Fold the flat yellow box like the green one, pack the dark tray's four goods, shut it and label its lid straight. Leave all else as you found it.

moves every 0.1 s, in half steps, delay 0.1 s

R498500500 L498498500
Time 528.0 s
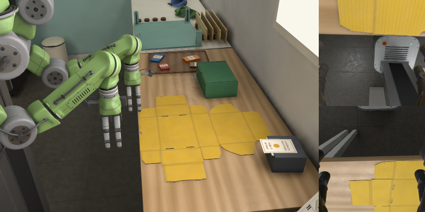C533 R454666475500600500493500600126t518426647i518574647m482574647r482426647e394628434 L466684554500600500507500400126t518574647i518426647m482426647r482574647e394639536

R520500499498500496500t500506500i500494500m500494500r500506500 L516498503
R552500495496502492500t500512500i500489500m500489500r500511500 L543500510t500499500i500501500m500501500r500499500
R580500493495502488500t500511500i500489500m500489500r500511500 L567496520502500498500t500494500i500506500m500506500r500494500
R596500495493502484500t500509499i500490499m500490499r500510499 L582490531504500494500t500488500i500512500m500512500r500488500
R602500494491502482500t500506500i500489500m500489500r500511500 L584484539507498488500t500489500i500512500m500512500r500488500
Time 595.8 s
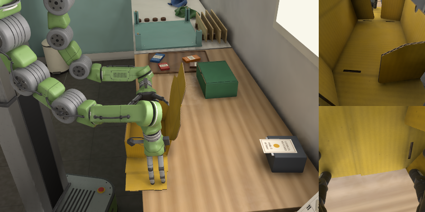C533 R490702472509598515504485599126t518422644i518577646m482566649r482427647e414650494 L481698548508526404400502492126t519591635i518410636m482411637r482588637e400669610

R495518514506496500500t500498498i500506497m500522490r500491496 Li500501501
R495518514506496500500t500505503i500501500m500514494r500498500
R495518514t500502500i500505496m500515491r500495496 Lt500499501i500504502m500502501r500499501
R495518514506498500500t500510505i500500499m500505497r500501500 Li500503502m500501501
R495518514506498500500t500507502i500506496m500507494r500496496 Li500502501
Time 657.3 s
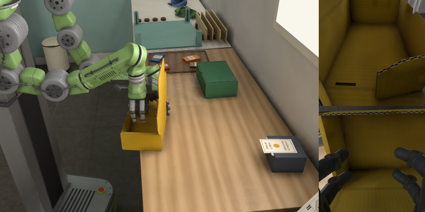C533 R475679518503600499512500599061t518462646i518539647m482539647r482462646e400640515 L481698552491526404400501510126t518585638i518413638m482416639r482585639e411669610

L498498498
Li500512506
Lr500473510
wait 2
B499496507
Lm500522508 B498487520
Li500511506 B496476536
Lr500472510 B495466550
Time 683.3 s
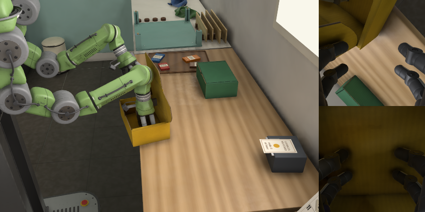C533 R479704530503600502472499596061t519461646i518538646m482539646r482462646e409653496 L471677577547584473443553563068t518543646i518459646m482456647r482543646e372651582

L515504441494450504500
L521504453494452502500i500495500
L528504462496458502500e522504493
L517502481i500497500
L492500504500510500500
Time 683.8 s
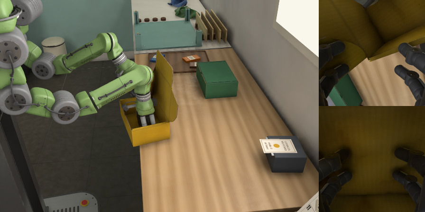C533 R479704530503600502472499596061t519462646i518539646m482539646r482461646e409653496 L475677565553584491421553532072t518543646i518455646m482458646r482543646e370652580

L475500525504532500500m500498500
L472500538508540502500
L478498543510542507500i500499500
L487496549511542509500
L495494554511542513500i500500501
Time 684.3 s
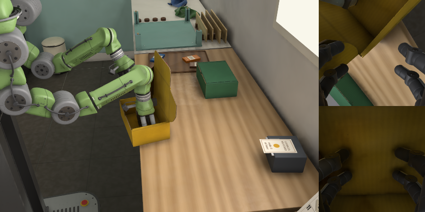C533 R479704530503600502472499596061t519462647i518539646m482539646r482461646e409653496 L469677573546586480434549557073t518543646i518454646m482457646r482543646e368652581

Ri500511502 L503494558511540515500i500501500
L511496559511536515500i500502500
L515496555509532516500
L512496539507522512500
L507500518502510506500
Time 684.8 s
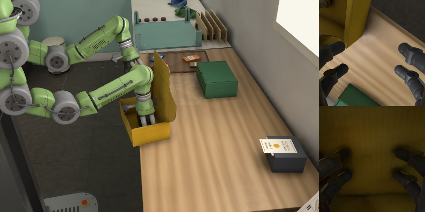C533 R479704530503600502472499596061t519462647i518539646m482539646r482461646e409653496 L470675587527593475452536580071t518543646i518456647m482456646r482543646e382645585

hold
L500500498
hold
R494504496 L484504495507504510500
R494474496t499496501 L457508486515510523500
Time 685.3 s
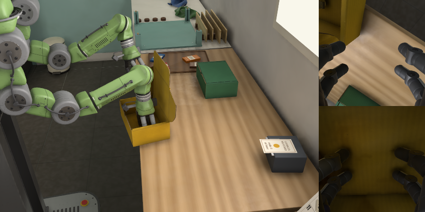C533 R479704530502600501472499596062t519461647i518539647m482539646r482461646e409653496 L469675588524594475453534582071t518543646i518456647m482456646r482543646e385644586

R494438496t499500500 L435510478524516533500
R494406496t500498499i500499499m500504500r500496500 L422510468526520537500
R493400488t501497499i500496498m500505500r500495500e506474504 L435508448524518531500e493476476
R499408476502500500500i500495498 L465506418519516517500
R511436451508500502500t500499500i500497499 L496504398514512503500
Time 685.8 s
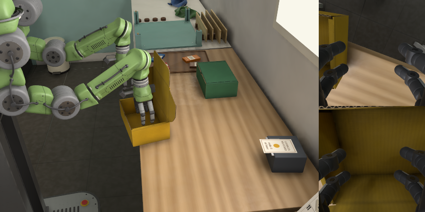C533 R478685528504600501472500596073t519457646i518546647m482542646r482458647e409648496 L453678579496600494461504592071t518543646i518456647m482456646r482543646e382638582

R522468423512498503500 L516500391508510496500
R525490404516498503500 L524498390504508492500
R524494398516498501500 L524498390501508488500
R530494402520498499500e510474459 L536500402501506488500e536518464
R541494410526498501500e524468459 L556506421503506488500e554516461
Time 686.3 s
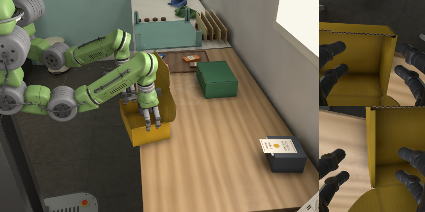C533 R484678506502599515471487595071t518456646i518544647m482543646r482457646e411644488 L459678551502600501469499595071t518543646i518456647m482456646r482543646e386638574

R556498421534496500500e550484455 L571522446501504488500e535506478
R572502430540494498500 L575548474501502490500
R575500440542494496500 L564572494500500492500
R567500450540496496500 L538592506
R544498467528498496500 L517588509
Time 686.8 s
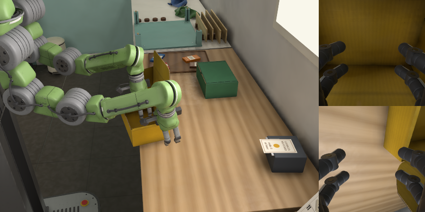C533 R501678487501588548466455583071t518457647i518544647m482543646r482457646e424639475 L476691540509600503471499596071t518543646i518456647m482456646r482543646e399641566

R515496487512500497500 L505566510
L498548508
L496542506500500498500
L498528504
hold
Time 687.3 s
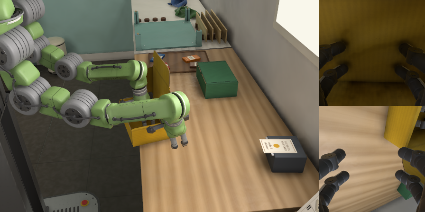C533 R505678484502583556465448578071t518457647i518544647m482543646r482457646e430638470 L478704541511599502471501596071t518544646i518456646m482456646r482543646e399647567

hold
hold
L496522506t500499501i500500502
Lt500498501
R500498504 Li500499502
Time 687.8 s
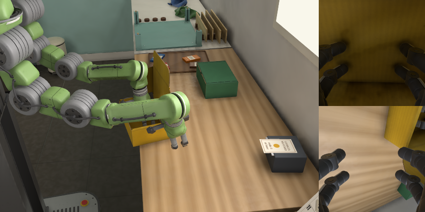C533 R505678484502583556465448578071t518457647i518544647m482543646r482457646e431638470 L478704541510599502472501596071t519545646i518457646m482456646r482543646e400647566

R500498506 Li500499502
hold
Lt499498501
Lt499497501
Li500498502
R508500504
R537498512
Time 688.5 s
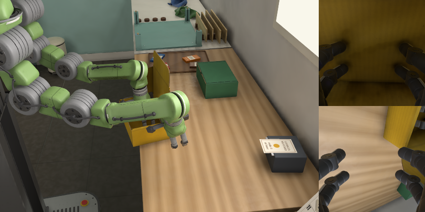C533 R505678485502583556465448578071t518457647i518544647m482543646r482457646e431638470 L478704541510600502472501596071t519544647i518457646m482456646r482543646e400647566

R563496524
R574496540
R565496550 Lt499497500
R519496553500504498500
R469498548500508498500e485522515 Le496530500
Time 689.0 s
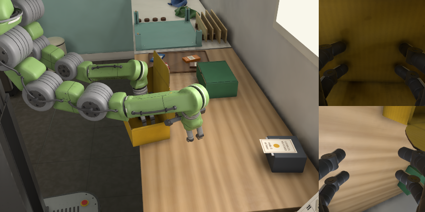C533 R520677493501583556465448578071t518457647i518544647m482543646r482457646e443633472 L478704541510600502472501596070t518544647i518457647m482456646r482543646e400647567

R433500526500516502500
R422498502500524502500 L492524504
R422500498500532504500
R426502508500540506500 Lt501499500
R433504522500546506500
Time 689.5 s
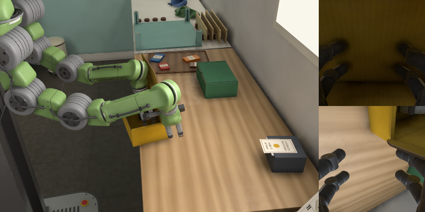C533 R503676497512583554484448584068t518457647i518540647m482543646r482457646e425644476 L478704541510599502472501596070t518543647i518456647m482456646r482543646e400650567

R442502535500548506500i500504500
R453502549502546508500i500505500 Lt501498501
R461502554502546508500i500506500 Li500498501
R473502556502548506500
R485502553502548506500i500505499
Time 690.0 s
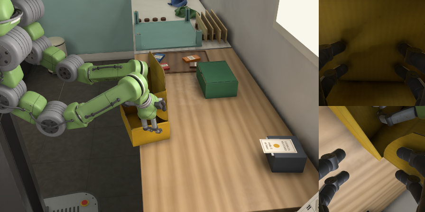C533 R490677507530584545525448581070t518457647i518542647m482543646r482457646e403655482 L479704541510599502472501596070t518543647i518456647m482456646r482543646e401649566

R497502548504544506500
R504502540504536504500i500503500 Lt501500500
R499502512502510502500
R491500482498482498500m500502501
R494498460494466498500
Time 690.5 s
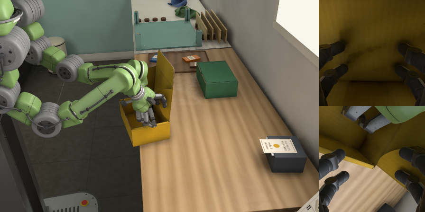C533 R489677515538584538546447571073t518457647i518545646m482543646r482457646e397658485 L479704541510599502472501596070t519542646i518456646m482456646r482543646e401649566

R499498452492460498500i500501500 Lt500501501
R509496449488458501500 Li500500501
R517494451484458503500i500500501
R527492452482458505500i500499500
R535494454482460507500 Lt501501500
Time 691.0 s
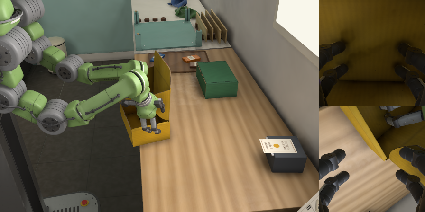C533 R490676502523588541516455588073t518457647i518546647m482544647r482457646e404653482 L479704541510599502472501596070t518543647i518456646m482456646r482543646e401649566

R540494460484464507500i500498500
R538494466486470507500 Lt501502500
R525496479490482505500i500499500
Lt500501501
R498500502498498500500 Li500499502
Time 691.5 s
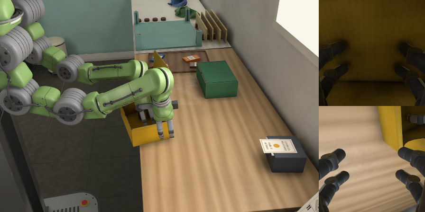C533 R498675493507593535495465594071t518457647i518544647m482544647r482457646e421641479 L479704541510599502472501596071t519544646i518457646m482456646r482543646e400649566

hold
R500500502
R500500498498500500500 L494522506t501504500i500497501m500498500r500502500
R485500479486492499500 L504506502504498494500t501511500i500490501m500492500r500508500
R468498458474484495500 L518490497507498484500t501518500i500482500m500487500r500513500
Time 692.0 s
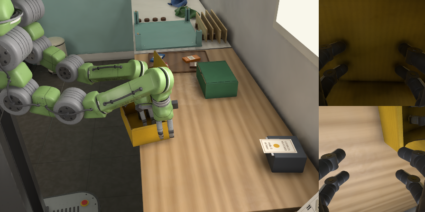C533 R498675492507594533494467594071t518457647i518544647m482544647r482457646e421641479 L479704541510599502472501596071t519544647i518456647m482456647r482544647e401649566

R457498446468480496500 L528484496510498471500t500517499i500478499m500487500r500513500
R455498446466482496500 L528484500512500465500t499506500i500486499m500492500
R468498464476488497500 L526490507509500473500t499499500i500498499
L527496511503502486500i500504500
L541498520502506494500i500505500
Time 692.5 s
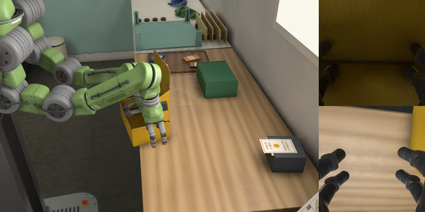C533 R489675480508599511479491597071t518457647i518544647m482544647r482457646e412639480 L487701541531595509472500596105t518559647i518438647m482442647r482558647e397653566

R500502502 L554502527502510498500
L562500529500514498500
L560498529498514498500
L556496531500514500500
L556496531500514500500
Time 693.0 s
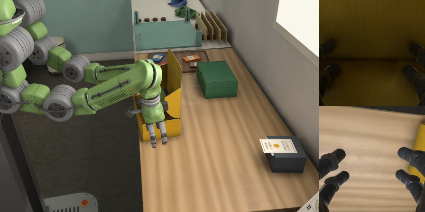C533 R490675480507599510479491597071t518457647i518544647m482544647r482457646e412638481 L502701548533594506482500598101t518559647i518441647m482442647r482558647e406650566

L556498529500514498500
L552498527500514498500
L533498518
hold
hold
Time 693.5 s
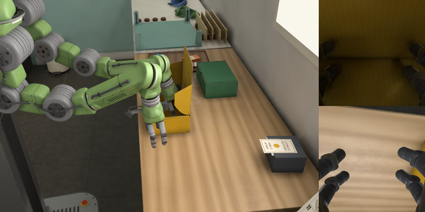C533 R490675480507599510479491597071t518457647i518544647m482544647r482457646e412638481 L515701554533594503492500600101t518559647i518441647m482442647r482558647e418644568

hold
hold
hold
L496500502
R496500500 L494498502
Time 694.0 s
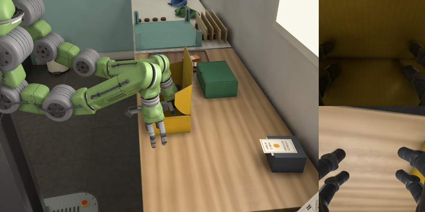C533 R489675480507599510479491597071t518457647i518544647m482544647r482457646e412638481 L514701553534594503492500600101t518559647i518441647m482442647r482558647e417644568

hold
hold
hold
R496498496t500501500r500501500 L494494500i500501500r500499500
R492498470500500496500t500506500i500494500m500494500r500506500 L478470501t500495500i500506500m500506500r500494500
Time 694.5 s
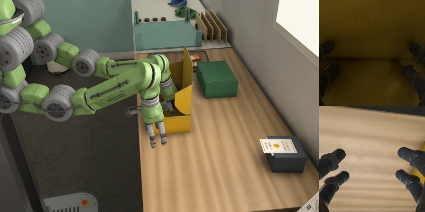C533 R489675480507599510479491597071t518457647i518544647m482544647r482457646e412639480 L514701554534594503492500600101t518559647i518441647m482442647r482558647e417644568

R484498439499500490500t500512500i500488500m500489500r500512500 L460442498t500489500i500512500m500511500r500488500
R479494415497502484500t500512500i500488500m500488500r500512500 L446422495t500489500i500512500m500512500r500488500
R476494403497502484500t500512500i500488500m500488500r500512500 L438416500t500492500i500505500m500505500r500495500
R476496399497502484500t500502499i500496499m500496499r500504499 L439428525500496502500t500495500i500505500m500505500r500496500
R478498401497502484500t500508498i500488497m500488497r500512497 L445448553498492504500t500505500i500505500m500504500r500495500
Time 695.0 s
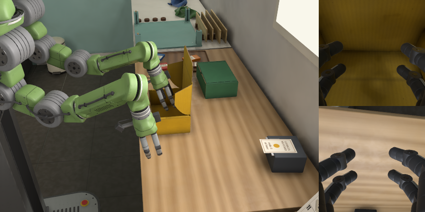C533 R485675460518598509479494598042t518472647i518530647m482531647r482471647e406641476 L502684554535594503492500600078t518546647i518453646m482453647r482547647e409645569

R478496403497502484500t500503500i500496500m500496500r500503500 L453472581498488504500t500496500i500518498m500518498r500482498
R479496405497502484500t500505500i500493499m500493499r500506499 L460488598498486504500t500500499i500501500m500501500r500499500
R479496411497502486500t500499501i500502501m500501501r500498501e491504478 L464496604498484504500t500494500i500504500m500504500r500496500
R482494425497502488500i500502501r500498501e493498480 L466498604498480504500t500499500i500493501m500493501r500508501e484508533
R489496455498500492500 L472498606496472506500e496506532
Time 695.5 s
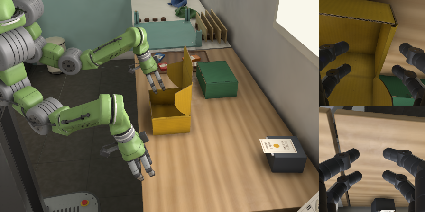C533 R480674434531595508481498598032t518475646i518524646m482524646r482476645e402644470 L491678577532595505480502598067t518544646i518461646m482461646r482539646e399646577

R495500486r500499501 L476500608494464508500i500495500
L484500609494458508500
L484504607495452510500i500499500
R498498502 L476500606495450510500
L464498600494452508500
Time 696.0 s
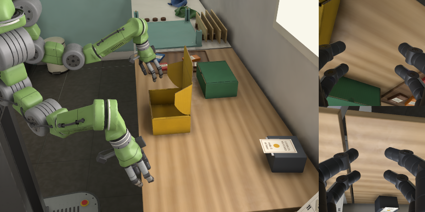C533 R480674431534594507480500598035t518475646i518526647m482525646r482474647e401644469 L485679608520598510441504581071t518544647i518456647m482457647r482544647e400644588

L449496593496456506500
L437496588496460506500
L433494586496462506500
L431494584496462506500
L431496582496462506500
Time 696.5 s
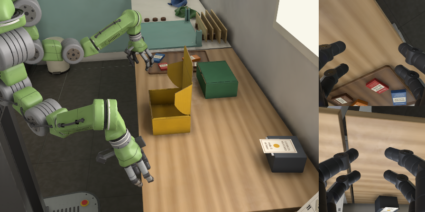C533 R480674430534594507480500598035t518475646i518526647m482525646r482474647e401644469 L470678630511599511417503556071t518544647i518456647m482457647r482544647e397641594

L432496580496462506500
L436496574496466506500
L446494563498472506500
L466496538500482504500
L489498513
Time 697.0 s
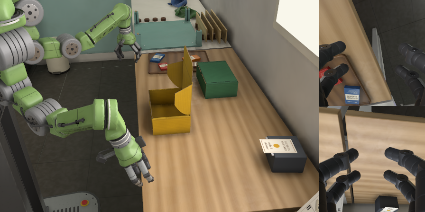C533 R480674431534594507480500598035t518475646i518526647m482525646r482474647e401644469 L454677649503599510404500528071t518544647i518456647m482457647r482544647e392638600

hold
hold
hold
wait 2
R498498498
L500498498
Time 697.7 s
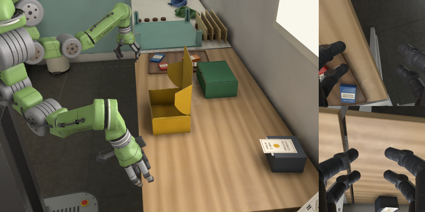C533 R480674431534594507480500598035t518475646i518526647m482525646r482474647e401644469 L454677650503599510404500527071t518544647i518456647m482457647r482544647e392638601

hold
hold
hold
B503505498
B508515496
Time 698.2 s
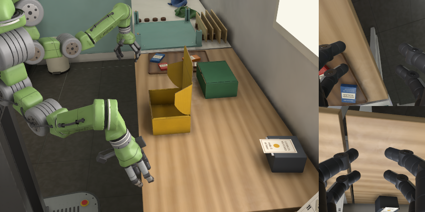C533 R480674430534594507480500598035t518475646i518526647m482525646r482474647e401644469 L454677649503599510404500527071t518544647i518456647m482457647r482544647e392638601

L498502504 B514526493
R501496512 B519535491
B524543489
B528550487
B530555486
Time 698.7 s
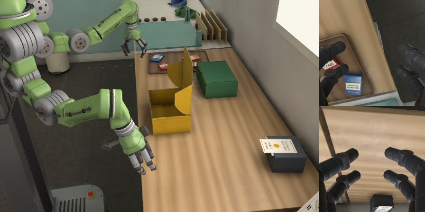C533 R483674445534594506483500599035t518475646i518526647m482525646r482474647e405644483 L464677665503599510405500530071t518544647i518456647m482457647r482544647e399638616

B531557485
B532557485
B531556485
B529553486
B526547488
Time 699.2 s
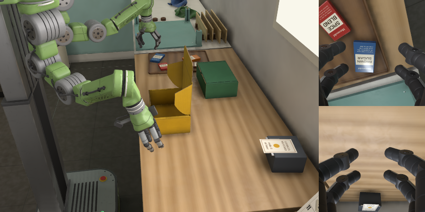C533 R489674471534594504489500599035t518475646i518526647m482525646r482474647e414644513 L483677692503599510406500535071t518544647i518456647m482457647r482544647e415638646

B522540490
B518532491
B512522494
B507512497
hold
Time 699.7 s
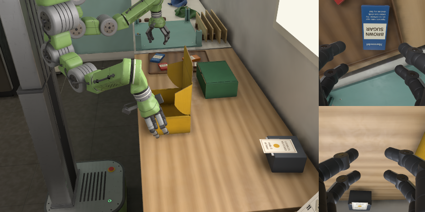C533 R494674487534594502492500600035t518475646i518526647m482525646r482474647e421644533 L495678708504599510408500538071t518544647i518456647m482457647r482544647e427638666

hold
hold
hold
hold
hold
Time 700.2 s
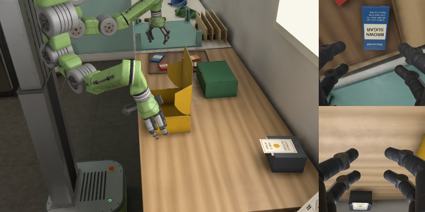C533 R493674486534594503492500600035t518475646i518526647m482525646r482474647e421644533 L494677706504599510408500538071t518544647i518456647m482457647r482544647e427638666

hold
hold
hold
L494514500
L494532504
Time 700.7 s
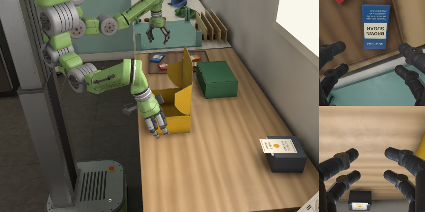C533 R494674486534594503492500600035t518475646i518526647m482525646r482474647e421644534 L495677707504599510408500538071t518544647i518456647m482457647r482544647e427638666

L494540508
L494536508
L494522504
hold
hold
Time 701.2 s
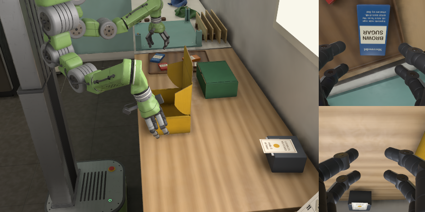C533 R494674486534594503492500600035t518475646i518526647m482525646r482474647e421644534 L494686708504599510408500538071t518544647i518456647m482457647r482544647e426642666

L498498500
L498502500
L498522502
L498542502500498500500
L498552500
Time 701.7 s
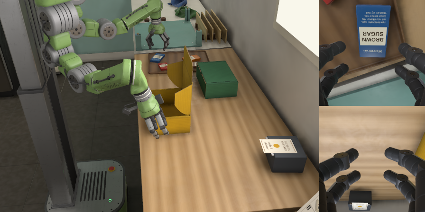C533 R494674486534594503492500600035t518475646i518526647m482525646r482474647e421644534 L494689708504599510408500538071t518544647i518456647m482457647r482544647e426643666

L500554500500498498500
L498554500
L498548502
L498528500
L498510500
